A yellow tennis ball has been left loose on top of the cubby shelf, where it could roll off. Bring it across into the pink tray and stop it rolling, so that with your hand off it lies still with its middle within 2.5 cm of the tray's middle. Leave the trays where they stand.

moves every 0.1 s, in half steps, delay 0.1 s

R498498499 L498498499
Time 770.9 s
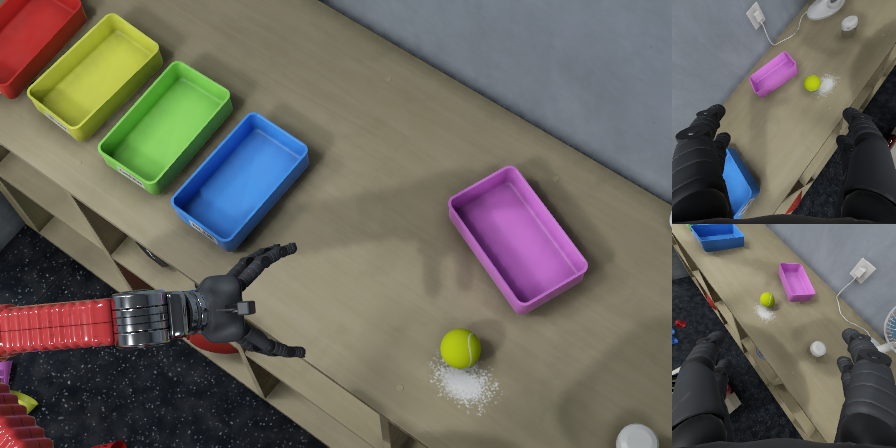C564 R539858317497564576594475525126t518426647i518574647m482574647r482426647e575876224 L452864395572561533506542409126t518574647i518426647m482426647r482574647e332855373

L509500499497498501500t500496500i500504500m500504500r500496500
L524506499496496500500t500493500i500508500m500508500r500492500
L551520502490492502500t500490500i500510500m500510500r500490500e576548557
L580536501484486506500t500490500i500510500m500510500r500490500e618558577
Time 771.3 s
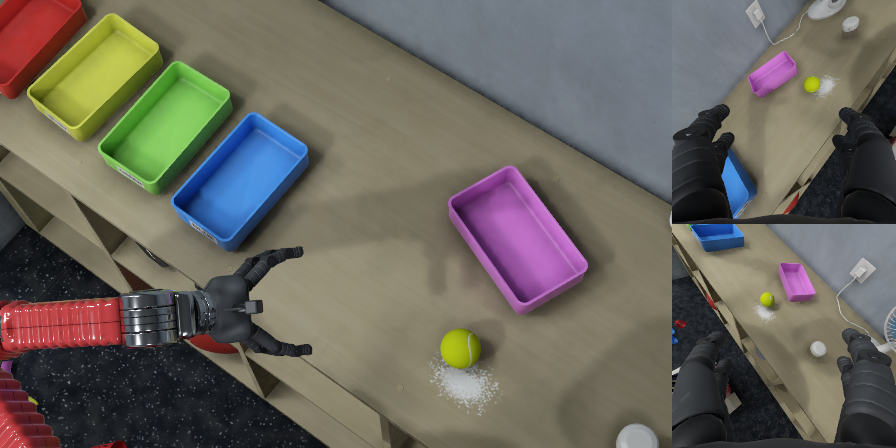C564 R538858317497564576594475525126t518426647i518574647m482574647r482426647e575876225 L455865395571562532507539408120t518568647i518432647m482432647r482568647e335858376

L601546501480482507500t500492500i500510500m500510500r500490500e647560578
L608552501480480507500t500494500i500504500m500504500r500496500e645554562
L602554499480480507500t500495500i500504500m500504500r500496500
R499496497 L602556499480480507500t500501501i500507501m500507501r500493501
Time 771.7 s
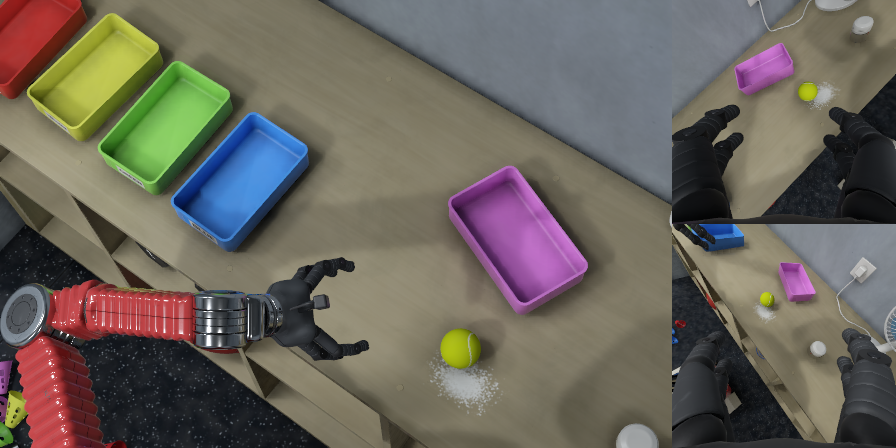C564 R538858318497564576594475525126t518426647i518574647m482574647r482426647e575876225 L475875396564570531517527405099t518557647i518442647m482442647r482558647e362870390

L600560500480480507500t500490501i500525500m500525500r500475500
L597566501480480507500t500501500i500501500m500501500r500499500
L592570501478480506500t500500499i500495499m500495499r500505499
L588574502478480506500i500488499m500488499r500512499
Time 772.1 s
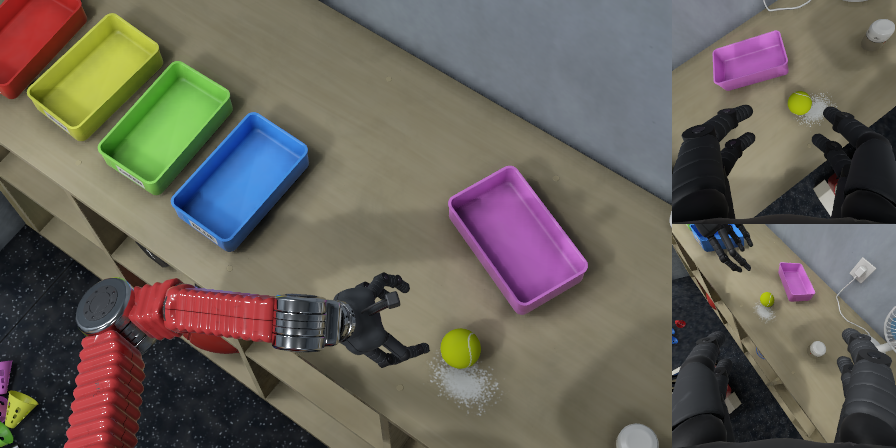C564 R539858317497564576594475525126t518426647i518574647m482574647r482426647e575876224 L496889396556578529529514405085t518554648i518453648m482453648r482547648e387877394

L577574502481482505500
L563570500483484504500
L546558499488488504500i500499500m500499500
L525538502493492501500
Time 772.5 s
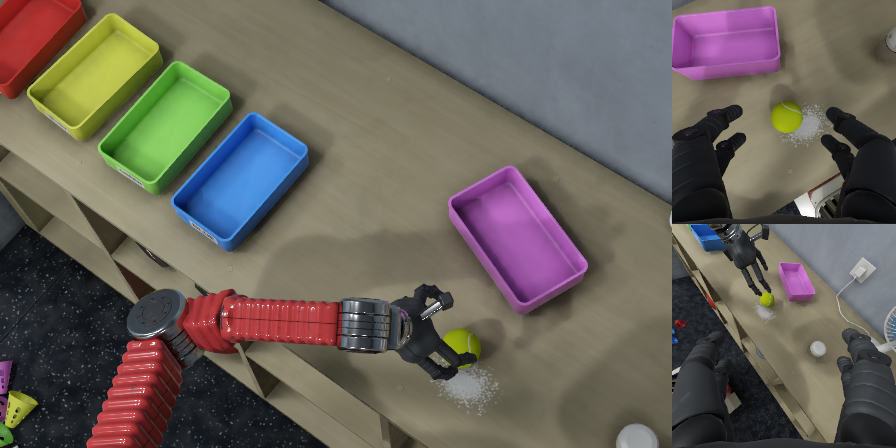C564 R539858317497564576594475525126t518426647i518574647m482574647r482426647e575876224 L511905396549584524541502409094t518555647i518445647m482445647r482555647e405884392

L511520500496496500500
R498496499
hold
hold
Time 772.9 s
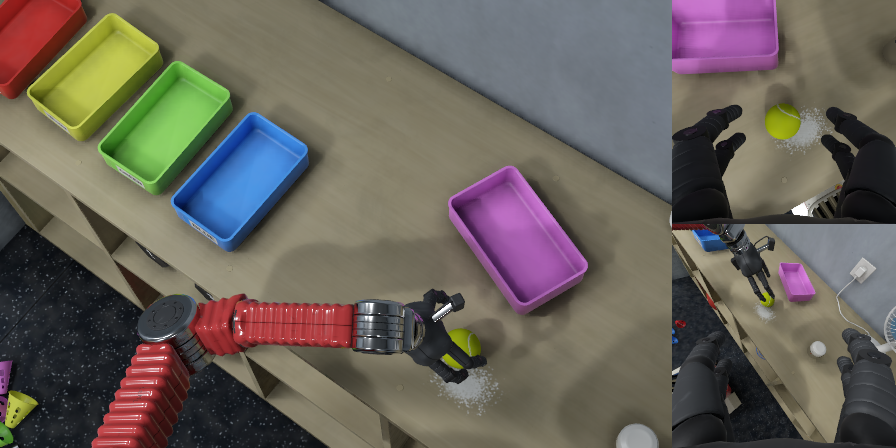C564 R539858317497564576594475525126t518426647i518574647m482574647r482426647e575876224 L513909396548585523543500410094t518555647i518445647m482445647r482555647e408886390

hold
hold
hold
L498494499
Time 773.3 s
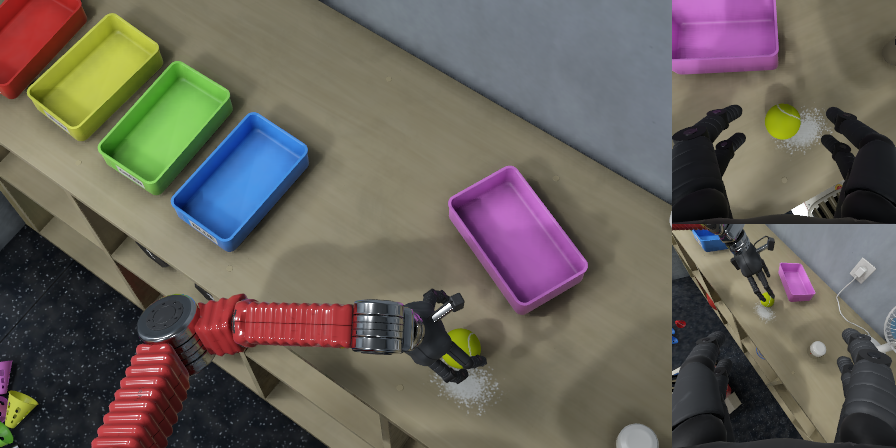C564 R539858318497564576594475525126t518426647i518574647m482574647r482426647e575876225 L513909396548585523543500410094t518555647i518445647m482445647r482555647e408886390

L498492499
hold
hold
hold
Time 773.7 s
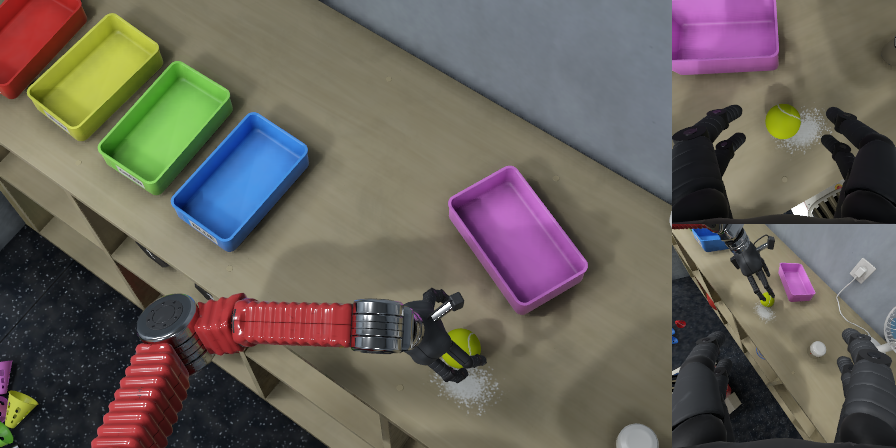C564 R539858318497564576594475525126t518426647i518574647m482574647r482426647e575876225 L513908396548585523543500410094t518555647i518445647m482445647r482555647e408886390

L500508500t500498500i500502500m500502500r500498500
L502522501t500495500i500505500m500505500r500495500
L506540502
L509550504i500505500m500505500r500495500
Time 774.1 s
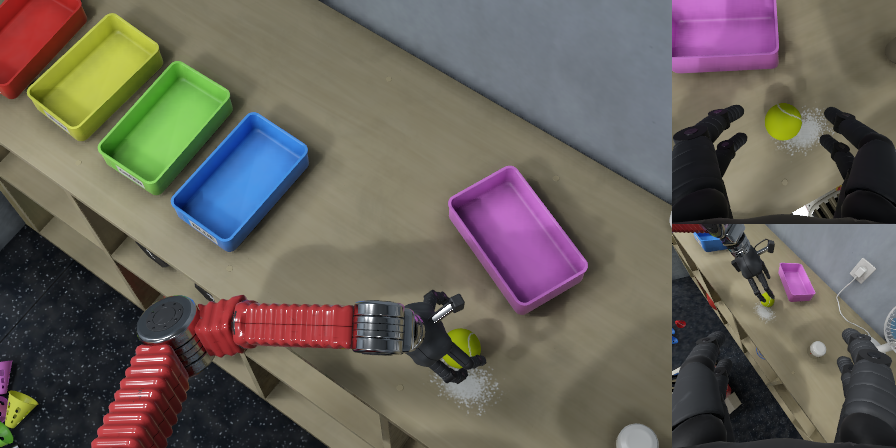C564 R539858318497564576594475525126t518426647i518574647m482574647r482426647e575876225 L514912396548585523543500410088t518552647i518448647m482448647r482552647e408887390

L511558505t500498500
L511560505i500504500m500504500r500496500
L509550504t500498500i500504500m500504500
L507538503t500496500i500505500m500505500r500496500
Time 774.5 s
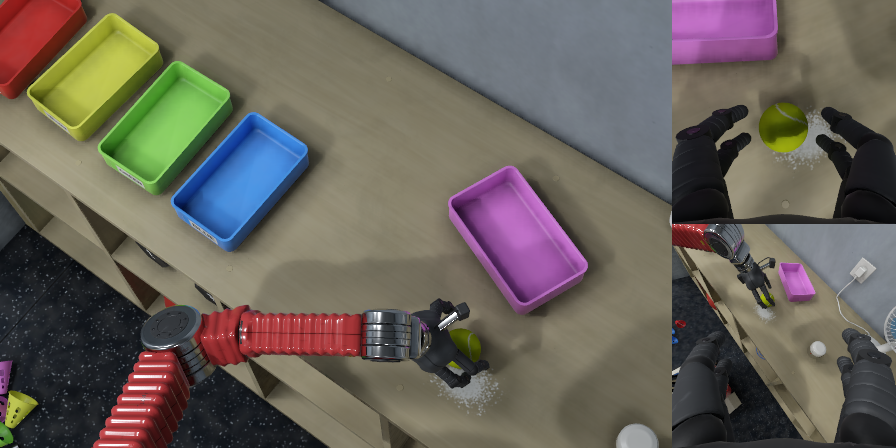C564 R539858318497564576594475525126t518426647i518574647m482574647r482426647e575876225 L516924397548585523543500410081t518549647i518452647m482452647r482548647e408891388

L504524502t500493500i500507500m500507500r500493500
L502514501500498500500t500490500i500509500m500509500r500491500
L500504500t500491500i500510500m500510500r500489500
Lt500491500i500511500m500511500r500489500
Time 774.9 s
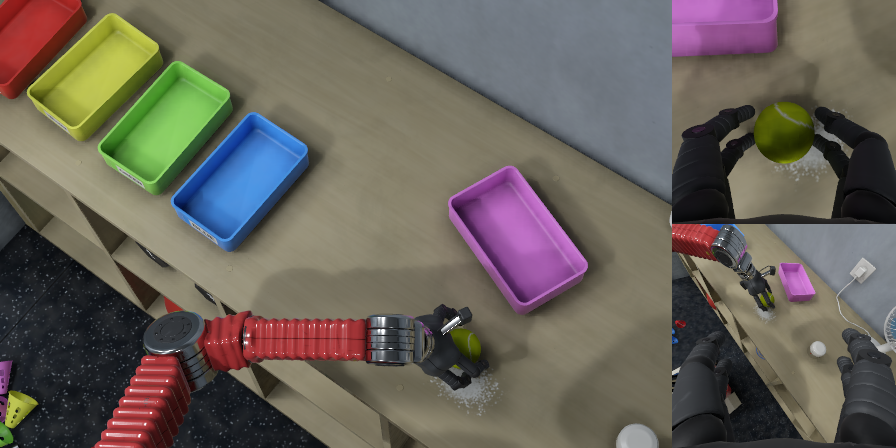C564 R539858318497564576594475525126t518426647i518574647m482574647r482426647e576876225 L517929398548585523544500410063t518540647i518461647m482461647r482540647e408894386

Lt500491500i500511500m500511500r500488500
Lt500490500i500512500r500496500
Lt500498499i500503499m500503499r500496499
Lt500497498i500506498m500507498r500493498
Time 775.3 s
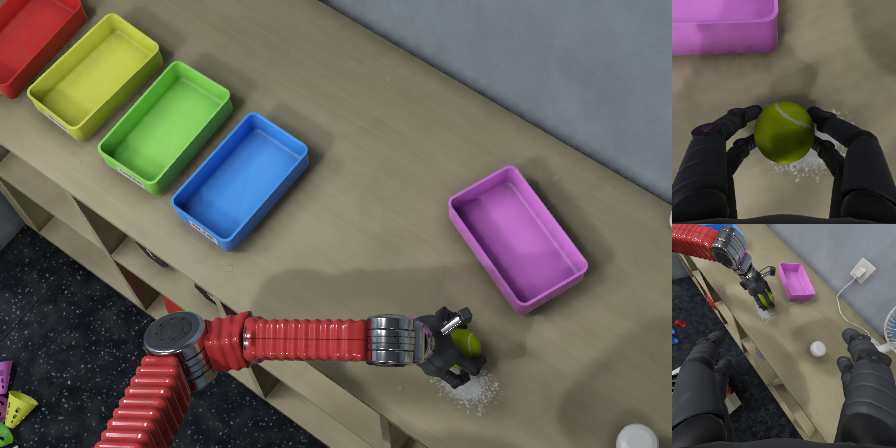C564 R539858318497564576594475525126t518426647i518574647m482574647r482426647e575876225 L517929398548585523544500410049t518533647i518468648m482467647r482534647e408894386

L501494498
L501486498m500506499
L500476500t500497500m500505499
L501458503
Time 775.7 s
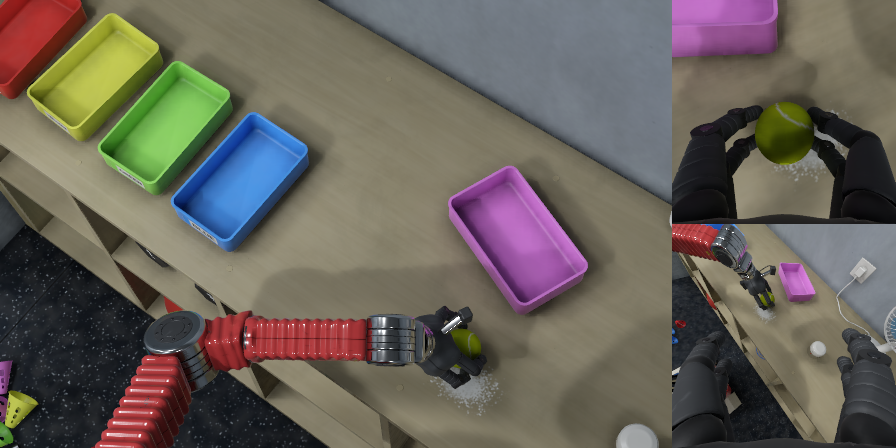C564 R539858318497564576594475525126t518426647i518574647m482574647r482426647e575876225 L517928398548585523544500410048t518533646i518469646m482468646r482533646e409894386

L501442507
L508434512
L509438519
L511452520
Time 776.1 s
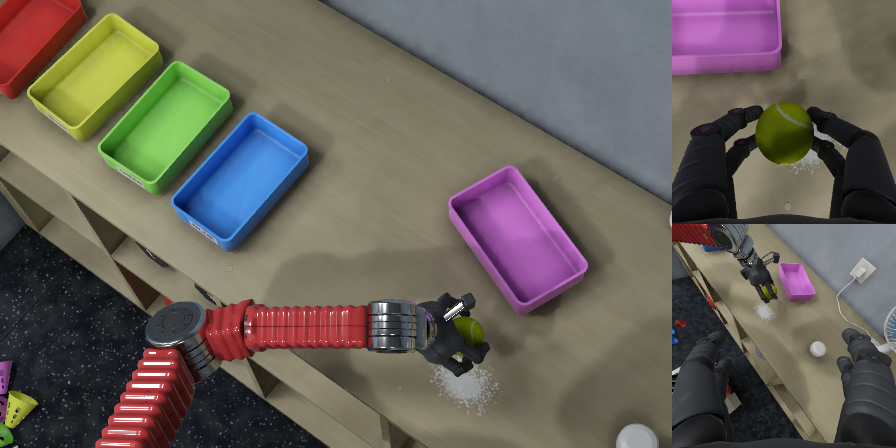C564 R539858318497564576594475525126t518426647i518574647m482574647r482426647e575876225 L518917400548585523544500410047t518532646i518469646m482469646r482532646e411889388

L509468519
L506482511
L500492504
hold
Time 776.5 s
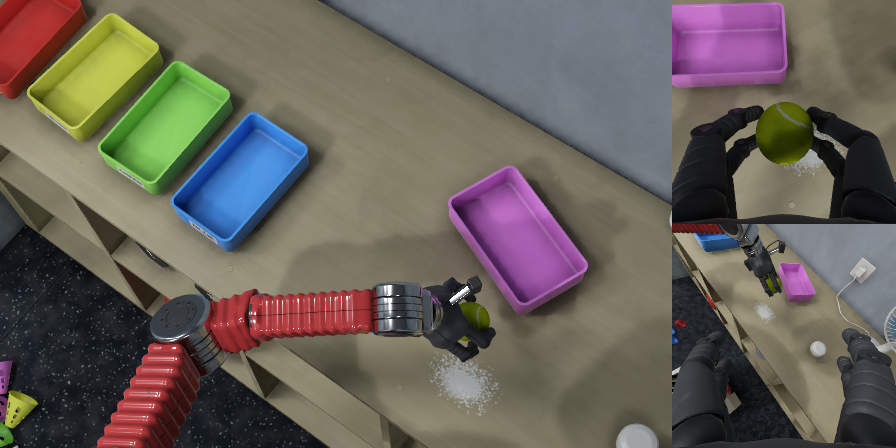C564 R539858318497564576594475525126t518426647i518574647m482574647r482426647e575876225 L520912403547585523544500410047t518532646i518469646m482469646r482532646e413885389

hold
L507492514503500499500
L516486530504498495500e514498497
L529478555505496493500e523492497
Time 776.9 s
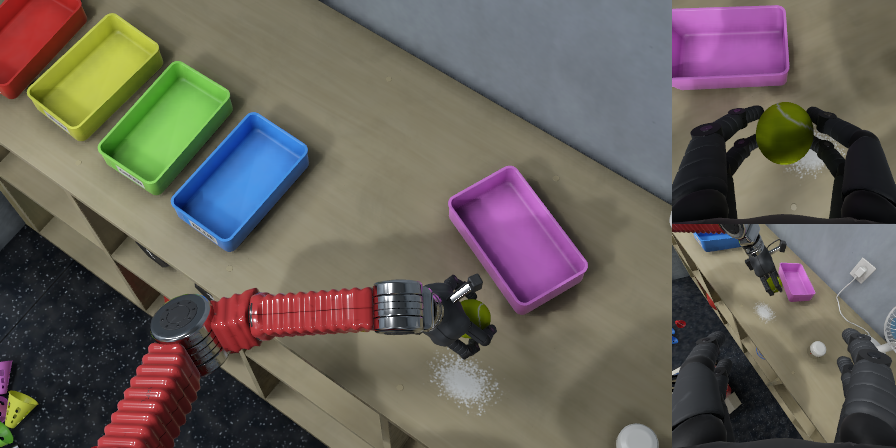C564 R539858318497564576594475525126t518426647i518574647m482574647r482426647e575876225 L521911406548584524544500410046t518532646i518470646m482469646r482532646e414884390

L539476573508496492500
L545470586508496490500
L546472588509496489500
L546478588509494489500
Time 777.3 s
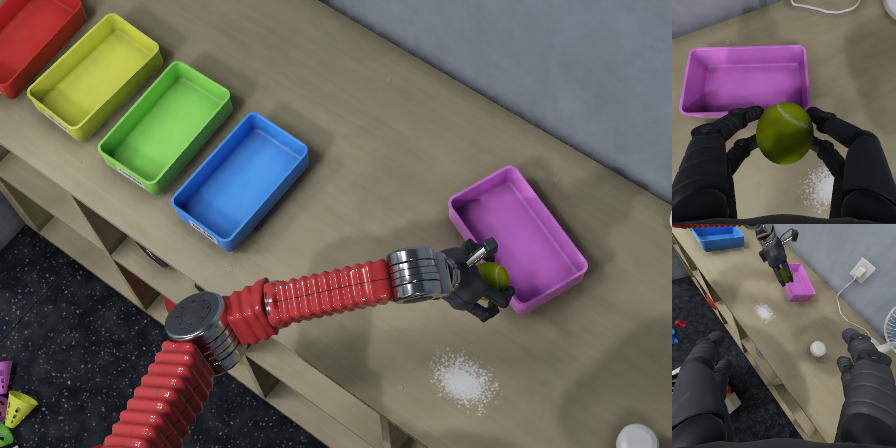C564 R539858318497564576594475525126t518426647i518574647m482574647r482426647e575876225 L530907421552581529546502411046t518532646i518470646m482469646r482532646e420881389

L544486587509494489500
L545504586508496490500
L541526580508496492500
L531548561507496494500
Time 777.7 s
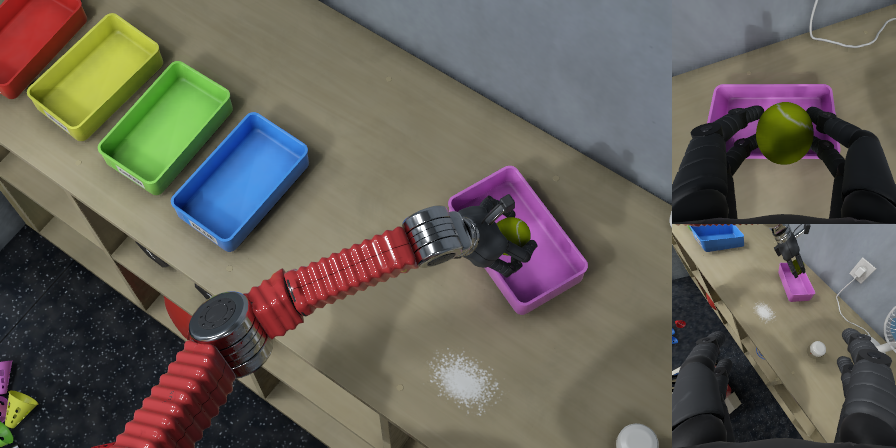C564 R539858318497564576594475525126t518426647i518574647m482574647r482426647e575876225 L539906439556575534549503413046t518532646i518470646m482469646r482532646e431875386

L522566541506498496500
L511570522503498497500
L503566508
L500552500
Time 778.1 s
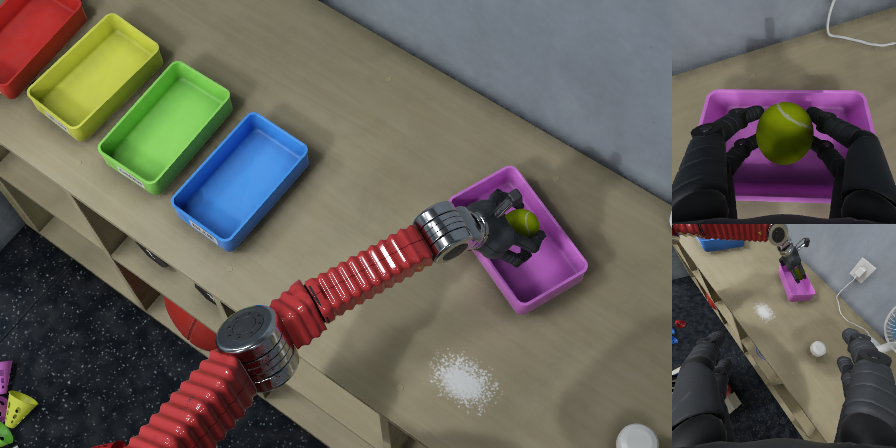C564 R539858318497564576594475525126t518426647i518574647m482574647r482426647e575876225 L543920447557573537551504414046t518532646i518470646m482469646r482532646e441875381

L499540497
L501524498
L498516499
hold
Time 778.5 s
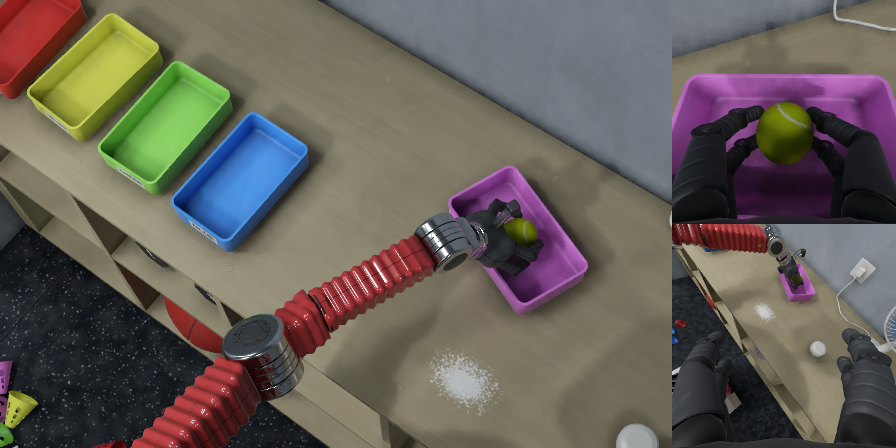C564 R539858318497564576594475525126t518426647i518574647m482574647r482426647e575876225 L544928447557573537551504414046t518532646i518470646m482469646r482532646e442879379

hold
hold
hold
Lt500499500i500502500m500502500r500498500
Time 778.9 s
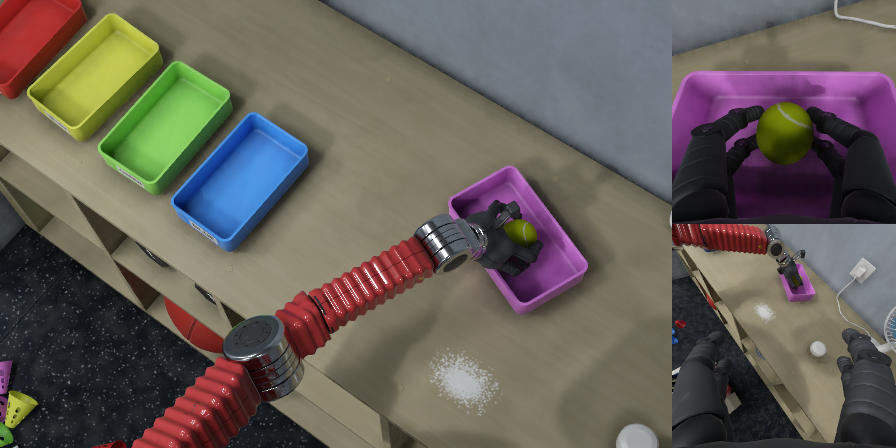C564 R539858318497564576594475525126t518426647i518574647m482574647r482426647e575876225 L543928447557573537551504414046t518532646i518470646m482469646r482532646e442879378

Lt500501500i500501500m500501500r500499500
Li500499500m500499500r500501500
Lt500501500
Lt500501500i500498500m500498500r500501500
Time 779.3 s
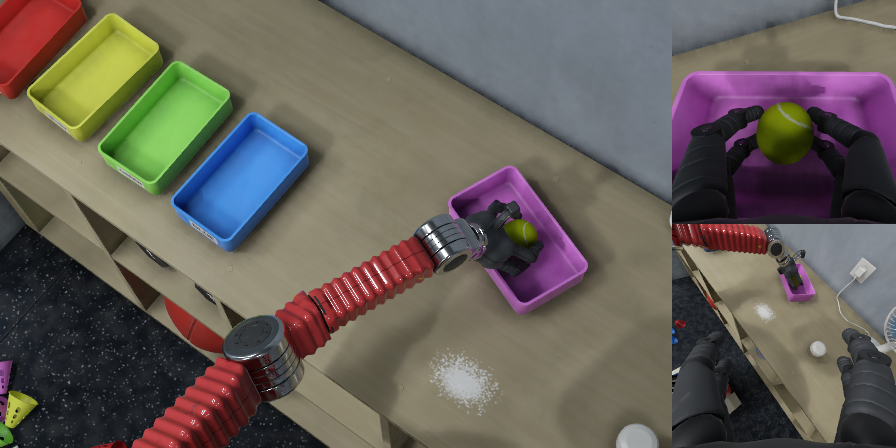C564 R539858318497564576594475525126t518426647i518574647m482574647r482426647e575876225 L543928447557573537551504414048t518533646i518469646m482469646r482533646e442879378

Lt500502500r500501500
Lt500505500i500495500m500495500r500505500
Lt500507500i500492500m500492500r500509500
Li500492500r500507500
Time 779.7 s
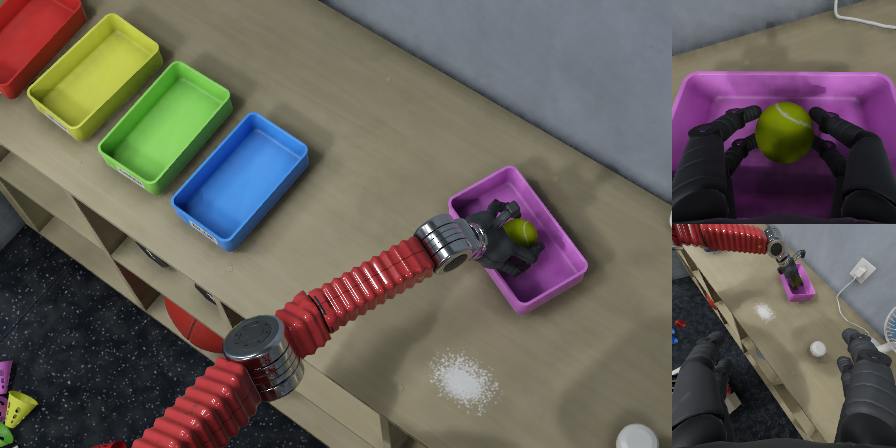C564 R539858318497564576594475525126t518426647i518574647m482574647r482426647e575876225 L543928447557573537551504414055t518537646i518466646m482465646r482536646e442879378

Lr500503500
hold
hold
L498494499t500503500i500497500m500496500r500503500
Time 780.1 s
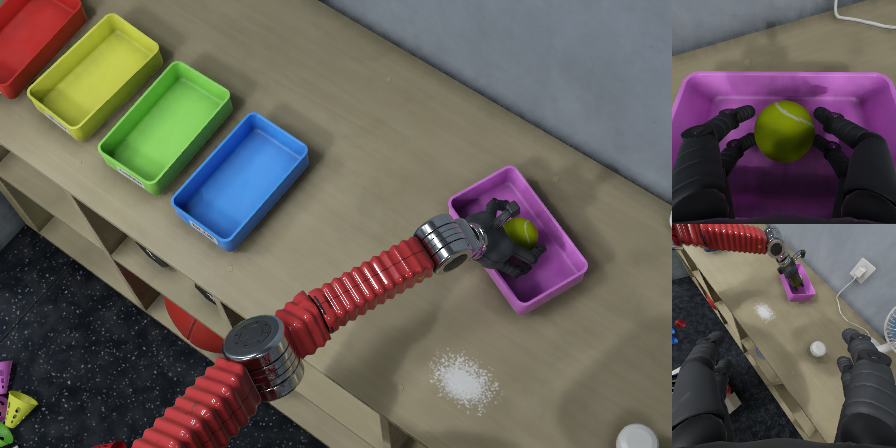C564 R539858318497564576594475525126t518426647i518574647m482574647r482426647e575876225 L543928447557573537551504414065t518541646i518459646m482460646r482541646e442879378

L497486497t500507500i500493500m500493500r500506500
L492470494t500509500i500490500m500490500r500509500
L487452490t500511500i500489500m500489500r500511500
L483434489t500511500i500489500m500489500r500511500
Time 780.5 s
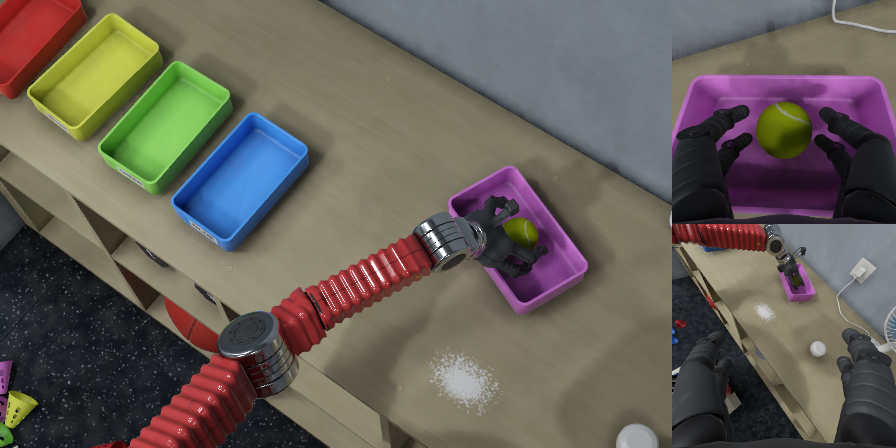C564 R539858318497564576594475525126t518426647i518574647m482574647r482426647e575876225 L542925447557573537551504414081t518549647i518451646m482452646r482548647e440879380

L478420485t500509500i500491500m500491500r500509500e461494525
L472412480
L465416475
L461422469
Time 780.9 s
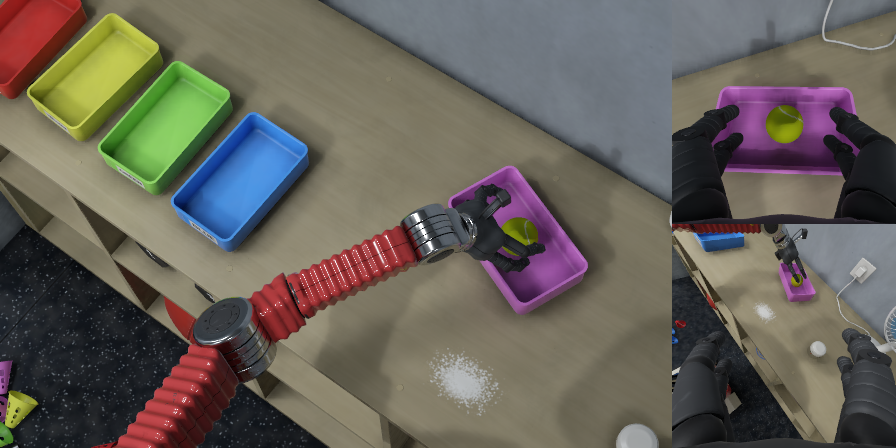C564 R539858318497564576594475525126t518426647i518574647m482574647r482426647e575876225 L538909443557573538551504414102t518559647i518441647m482442647r482558647e432878385

L458428461
L460440462
L471460471
L483478482
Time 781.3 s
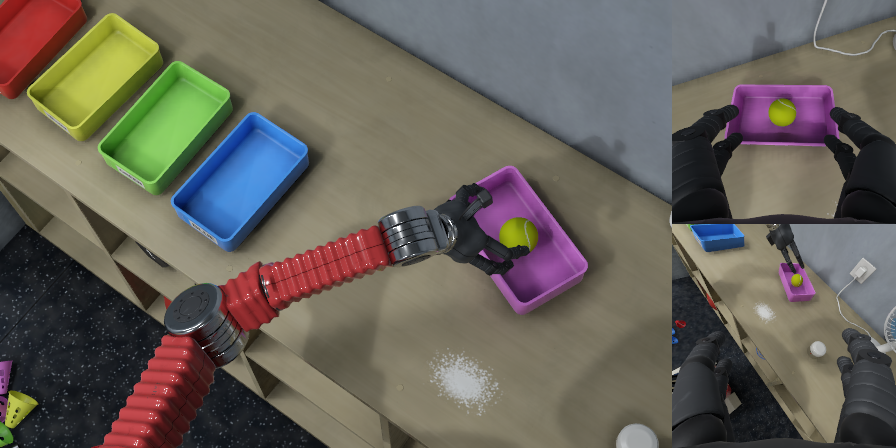C564 R539858317497564576594475525126t518426647i518574647m482574647r482426647e576876225 L529896436557573538551504414102t518559647i518441647m482441647r482558647e421876390

L492490492
hold
hold
hold
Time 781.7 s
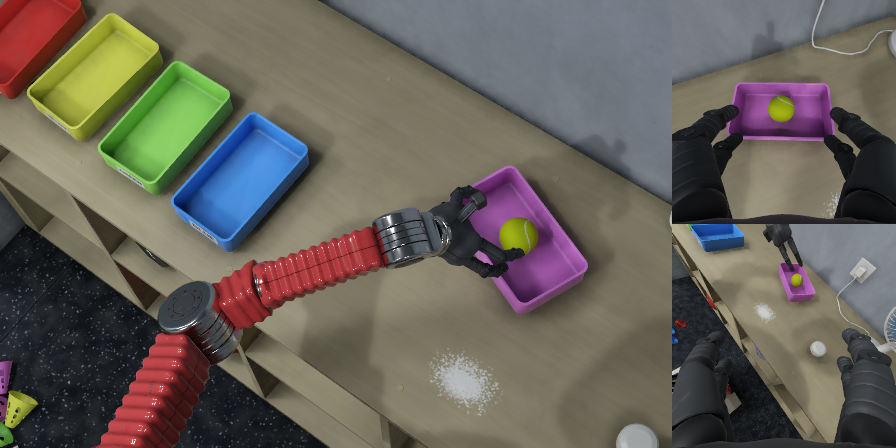C564 R539858318497564576594475525126t518426647i518574647m482574647r482426647e576876225 L528894435557573537551504414102t518559647i518441647m482441647r482558647e419875391

hold
hold
hold
hold
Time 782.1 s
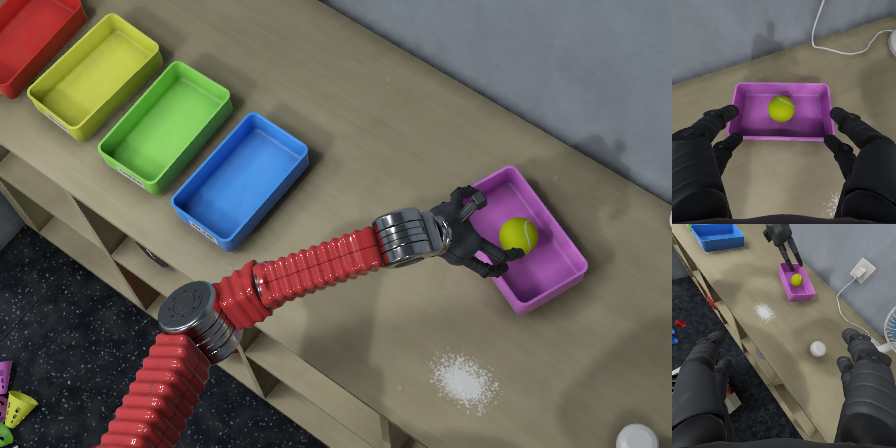C564 R539858318497564576594475525126t518426647i518574647m482574647r482426647e576876225 L528894435557573537551504414102t518559647i518441647m482441647r482558647e419875391

hold
hold
hold
hold
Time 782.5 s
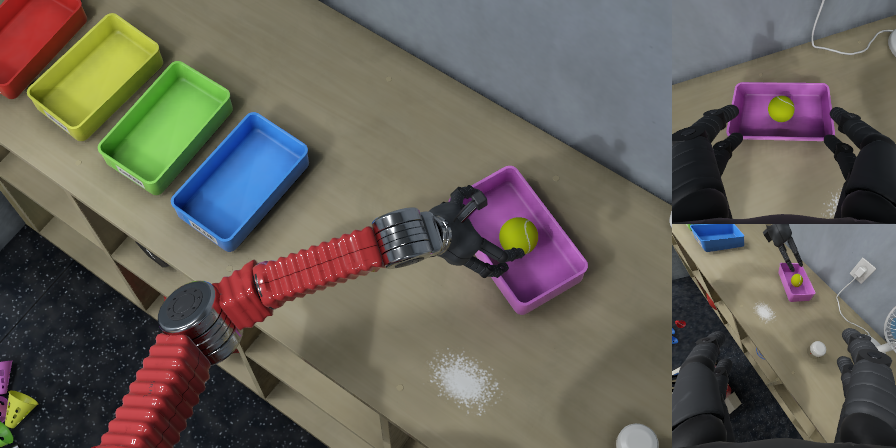C564 R539858318497564576594475525126t518426647i518574647m482574647r482426647e576876225 L528894435557573537551504414102t518559647i518441647m482441647r482558647e419875391

hold
hold
hold
hold
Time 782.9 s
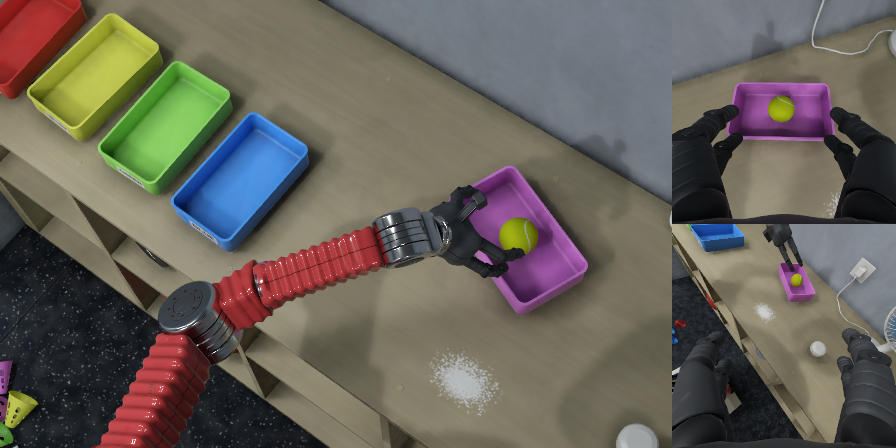C564 R539858318497564576594475525126t518426647i518574647m482574647r482426647e576876225 L528894435557573537551504414102t518559647i518441647m482441647r482558647e419875391

done
